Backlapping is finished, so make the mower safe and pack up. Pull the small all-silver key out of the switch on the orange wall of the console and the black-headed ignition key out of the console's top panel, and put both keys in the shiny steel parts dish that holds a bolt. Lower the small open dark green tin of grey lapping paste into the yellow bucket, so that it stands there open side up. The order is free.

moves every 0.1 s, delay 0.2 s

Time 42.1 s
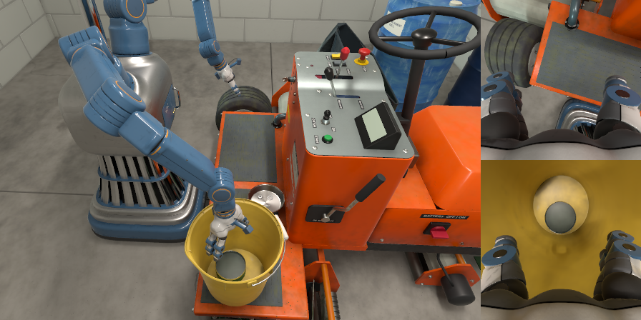C545 R490710378508599493435500424115t500428616i516571618m485570617e431601389 L491708578545588514529500404115t500572616i515429617m485430617e445600616

R501473500
R500482500
R500491500
hold
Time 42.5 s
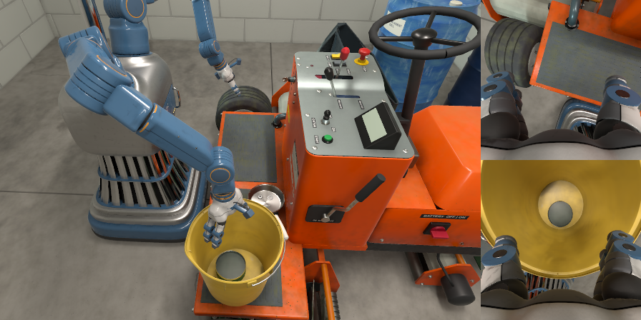C545 R490693378508599493435500424115t500428616i516571618m485570617e427589389 L491708578545588514529500404115t500572616i515429617m485430617e445600616

hold
hold
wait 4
R500492501t500504500i500494500m500494500
R501484503t500511500i500489500m500489500
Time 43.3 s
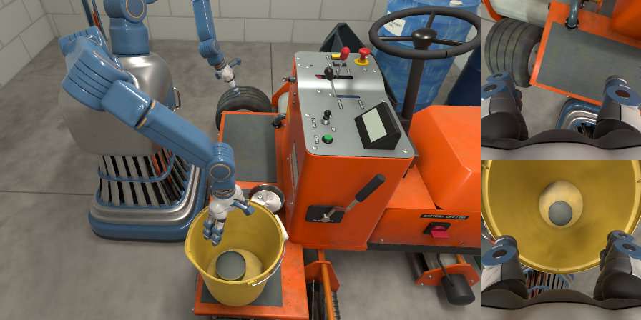C545 R490691378508599493435500424115t500428616i516571618m485570617e426587389 L491707578545588514529500404115t500572616i515429617m485430617e445600616

R507477511500501499500t500512500i500489499m500489500
R515474520500501497500t500511500i500491499m500490500
R521471527499502496500t500510499i500490499m500489499
R523470531498503495500t500511500i500489500m500489500
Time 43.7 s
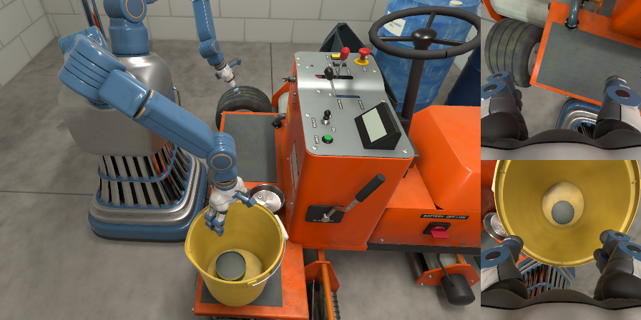C545 R492683381509599493434501424098t500439616i516559618m485559618e426583390 L491707578545588514529500404115t500572616i515429617m485430617e445600616

R525469532499503495500t500511500i500489500m500489500
R526469532499502495500t500511500i500488500m500488500
R526469532499502495500t500511500i500489500m500489500
R526469532499503495500t500511500i500488500m500488500
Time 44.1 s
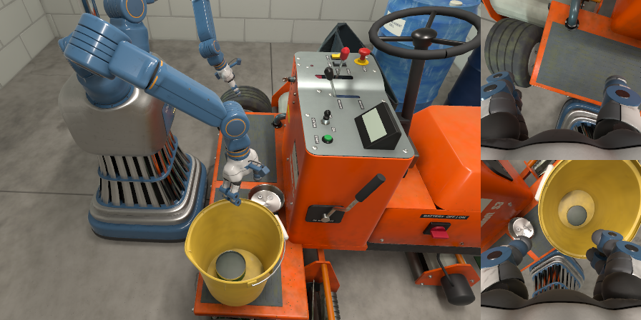C545 R503670394516598490432504427074t500451616i516548618m485547618e430574396 L491708578545588514529500404115t500572616i515429617m485430617e445600616

R527469532499503495500t500512500i500488500m500488500
R527469531499502495500t500513500i500488500m500488500
R527469531499502495500t500513500i500487500m500487500
R528470531499503495500t500503499i500497499m500497499
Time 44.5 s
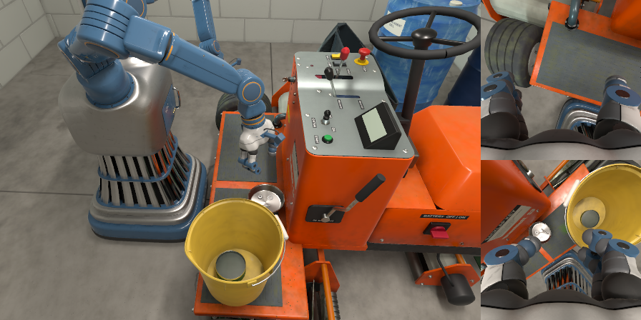C545 R515657408523597488429508430049t500463616i516535618m485535618e434567404 L491707578545588514529500404115t500572616i515429617m485430617e445600616

R530472531498503495500t500508497i500493498m500493498
R531474531498503495500t500505500i500495500m500495500
R533475530499502495500t500505499i500496499m500496499
R535477530499502495500t500509496i500492497m500492497
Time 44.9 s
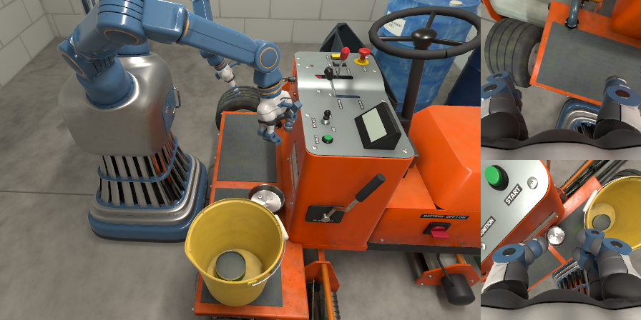C545 R528644422530594484427512432031t500473615i516527617m485526617e441564412 L491707578545588514529500404115t500572616i515429617m485430617e445600616

R537481530499503495500t500499500i500499500m499500500
R537484528498503495500t500503499i500497499m500497499
R534489523498502495500t500497503i500501502m500501502
R529493519499502495500t500500501i499500500m500499500
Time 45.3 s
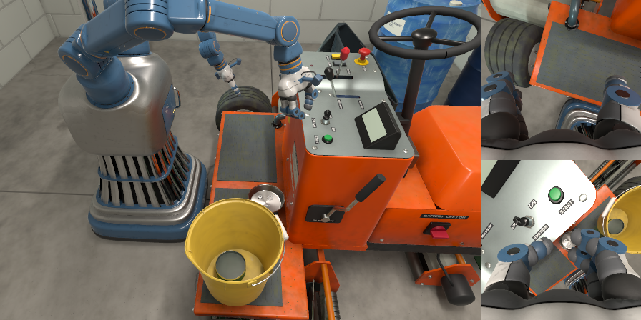C545 R543635435535592482425516435021t500478614i516522616m485522616e451566421 L491708578545588514529500404115t500572616i515429617m485430617e445600616

R521496514t500505498i500496499m500496499
R513498508499501498500t500499501i500500501m500501501
R506499503t500498501i500501501m500502501
R502499501500500499500
